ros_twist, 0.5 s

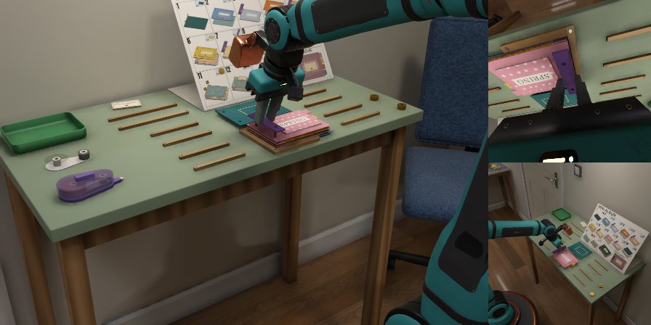R 548 -139 857, 35 -10 -93, 26 97 0, 21. Camera -173 749 1340, 59 -67 -46, -75 -66 0

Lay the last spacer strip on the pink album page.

twist: {linear: {x: -0.001, y: 0.005, z: -0.017}, angular: {x: 0.01, y: -0.01, z: 0.02}}
gripper: {position: 0.010}
